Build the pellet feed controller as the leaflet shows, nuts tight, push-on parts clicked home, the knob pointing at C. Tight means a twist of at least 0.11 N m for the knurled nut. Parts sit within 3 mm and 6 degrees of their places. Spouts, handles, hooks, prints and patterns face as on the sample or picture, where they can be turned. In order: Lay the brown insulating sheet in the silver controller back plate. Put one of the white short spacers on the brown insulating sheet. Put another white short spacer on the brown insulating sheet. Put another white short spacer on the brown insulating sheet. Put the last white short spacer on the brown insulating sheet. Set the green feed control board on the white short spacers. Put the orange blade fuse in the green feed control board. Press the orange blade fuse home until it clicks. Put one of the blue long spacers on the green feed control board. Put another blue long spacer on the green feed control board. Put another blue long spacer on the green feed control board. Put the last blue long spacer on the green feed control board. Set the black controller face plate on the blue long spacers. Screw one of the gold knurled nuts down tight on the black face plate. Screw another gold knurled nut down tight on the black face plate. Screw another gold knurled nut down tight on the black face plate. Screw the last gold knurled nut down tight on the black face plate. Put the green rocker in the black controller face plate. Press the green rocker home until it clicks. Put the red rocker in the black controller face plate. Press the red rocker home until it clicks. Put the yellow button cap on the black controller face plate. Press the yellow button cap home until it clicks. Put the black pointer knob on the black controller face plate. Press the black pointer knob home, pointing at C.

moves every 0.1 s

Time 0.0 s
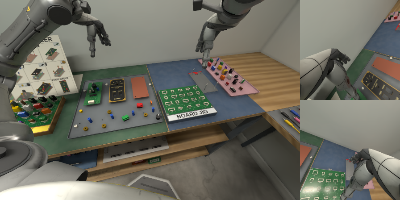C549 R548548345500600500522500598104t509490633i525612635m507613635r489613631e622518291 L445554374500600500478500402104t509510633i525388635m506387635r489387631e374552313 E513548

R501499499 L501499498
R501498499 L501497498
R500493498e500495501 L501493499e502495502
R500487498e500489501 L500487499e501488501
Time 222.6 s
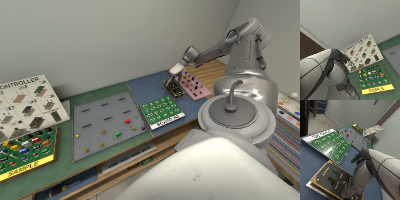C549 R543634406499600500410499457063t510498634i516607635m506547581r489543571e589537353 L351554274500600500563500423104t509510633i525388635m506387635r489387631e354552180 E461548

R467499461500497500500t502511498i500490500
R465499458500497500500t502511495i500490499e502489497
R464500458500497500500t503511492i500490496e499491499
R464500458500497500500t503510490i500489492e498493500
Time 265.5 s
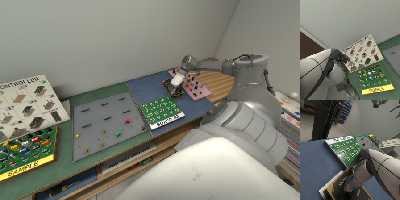C549 R547643391499600501435500424014t516529622i518572624m507547580r489543571e603562343 L350554274500600500563500423104t509510633i525388635m506387635r489387631e354553181 E461548

R498498499499445498500
R498498498500444498500
R499498498501444498500
R500498498500445498500
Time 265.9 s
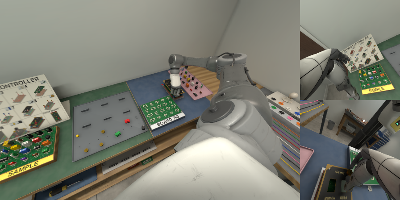C549 R547643391499600500512500401014t516529622i518572624m507547580r489543571e589565352 L351554274500600500563500423104t509510633i525388635m506387635r489387631e355553181 E461548

R500498498500450498500
R500498499500470499500
R500499499501490499500
hold
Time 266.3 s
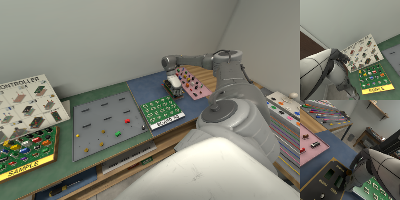C549 R547643391500600500547500412014t516529622i518572624m507547580r489543571e585563355 L351554274500600500563500423104t509510633i525388635m506387635r489387631e355553181 E461548

hold
Rt500502500i500498500
Rt501505500i500495500
Rt501505500
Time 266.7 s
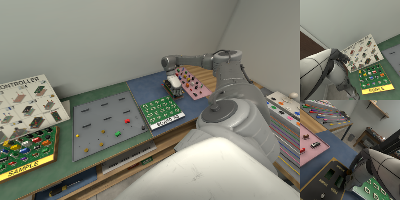C549 R547643391500600500546500411010t517532622i518570624m507547580r489543571e585563355 L351554274500600500563500423104t509510633i525388635m506387635r489387631e355553181 E461548

R500498499t501505500i501495500
Rt501505500i501495500
Rt500501500i501495500
Rt500503499i500497499
Rt501507497i501493496m500500497r500501498
Rt501512496i501490494r500500497
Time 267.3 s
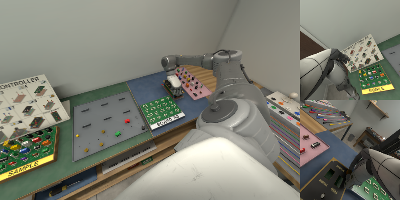C549 R547643391500600501546500411005t517535623i518566624m507547580r489543571e585563355 L351554274500600500563500423104t509510633i525388635m506387635r489387631e354553181 E461548

Rt501511496i502490495m500500496r500500497
Rt501512496i502490495m500500497r500500497
Rt501511497m500500497r500500497
Rt501511497m500500497r500500497
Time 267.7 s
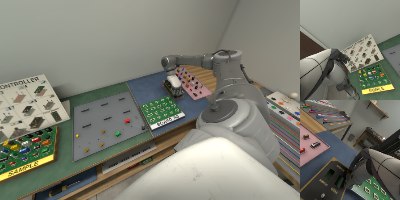C549 R547643391500600500546500411004t517536622i519566623m507547575r489543567e585563355 L351554274500600500563500423104t509510633i525388635m506387635r489387631e354553181 E461548

Rt501511497m500500497r500501497
R500499499500505500500
R500499499500524500500t501511496m500500497r500501497
R500499499500544500500
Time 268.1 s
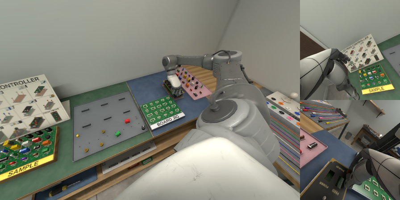C549 R547643391501600500533500405004t517536622i519566623m507547572r489544564e585564355 L351554274500600500563500423104t509510633i525388635m506387635r489387631e355553181 E461548

R500499499500554501500t501511496m500500497r500501497e516505491
R501499500500555501500
R501498499500555501500t501511497m500501498r500501499
R501498499501555501500t501510497r500501499
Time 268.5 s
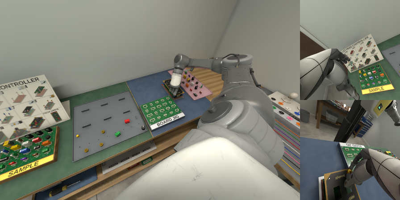C549 R547644391501600499454500411004t517537622i519566623m507547569r489545561e595564349 L351554274500600500563500423104t509510633i525388635m506387635r489387631e354553181 E461548

R500499499501555501500
R500498499500555501500
R501498499500556501500
R501499498501556501500
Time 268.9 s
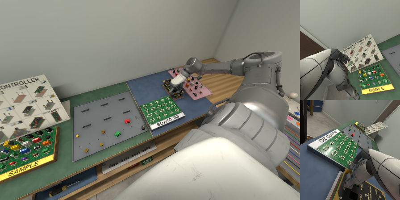C549 R547644391501600498404500473004t517536622i519566623m507548568r489546560e610556338 L350554274500600500563500423104t509510633i525388635m506387635r489387631e354553181 E461548

R500498498502555501500
R500498498501552500500
R500499498501543500500t501511496i501490496m500501499
R500499498501533500500
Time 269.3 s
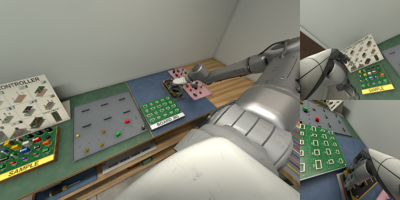C549 R547644391500600499411501545004t517536622i519566623m507548568r489546560e615541332 L350554275500600500563500423104t509510633i525388635m506387635r489387631e354553182 E461548

R499499498501528500500
R498498498501528501500
R499497499502534501500e491485506
R500498499501539500500
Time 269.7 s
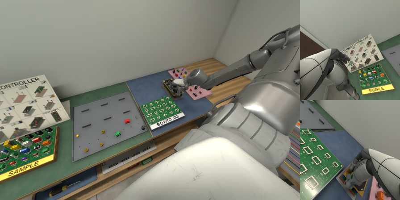C549 R546643392498600500440499580005t517536622i518565623m507549567r489546560e612533333 L350554275500600500563500423104t509510633i525388635m506387635r489387631e354553181 E461548

R503500497500545498500
R502500497500550499500
R501500497500553499500
R501500498500555499500
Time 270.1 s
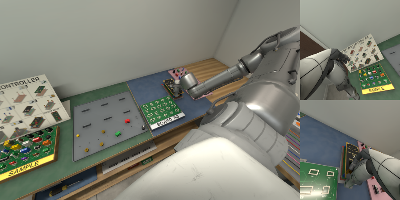C549 R547644391498600500509500600005t517536622i518565623m507549567r489546560e611539337 L350554275500600500563500423104t509510633i525388635m506387635r489387631e354553182 E461548

R500499498500555498500
R500499498499555498500
R500500499499554499500e472535523
R500500499500555499500e470528522
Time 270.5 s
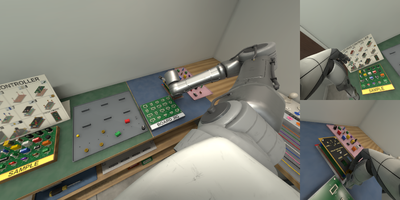C549 R547644391498600500579501562005t517536622i519565623m507549567r489546560e602554345 L351554274500600500563500423104t509510633i525388635m506387635r489387631e355553181 E461548

R500499499500543498500
R500499499499521498500
hold
R501499499500500500500
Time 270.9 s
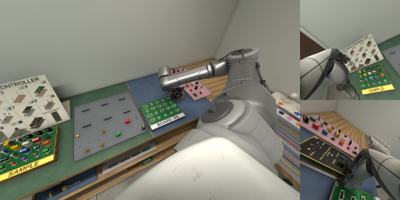C549 R547644390500600500596500527005t517536622i519565623m507549567r489546560e596559349 L351554274500600500563500423104t509510633i525388635m506387635r489387631e355553181 E461548

hold
Rt501506498i501495498
Rt500499500i500499500
Ri500501500
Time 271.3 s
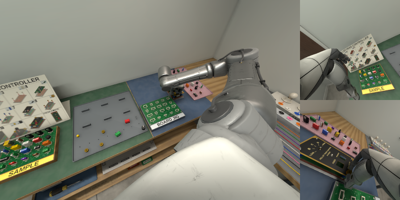C549 R547644391500600500596500527007t517534622i518565623m507549567r489546560e596559349 L351554274500600500563500423104t509510633i525388635m506387635r489387631e355553181 E461548

hold
Rt500500499i500501500
Rt500499500i500501500
Rt499495500i499505500m500500501r500500501
Ri499506500m500499506r500498505
Ri499504500r500499506
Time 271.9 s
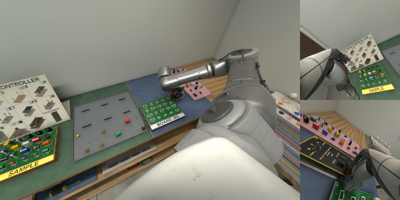C549 R547644391500600500596500527013t516530622i518570623m507549569r489546561e596559349 L351554274500600500563500423104t509510633i525388635m506387635r489387631e355553181 E461548

Rt500499500m500500506r500499506
R500499500500488500500m500500506r500499506
R500499500501466500500t500501500m500500506r500499505e513486492
R500499499501451501500m500499505r500499504
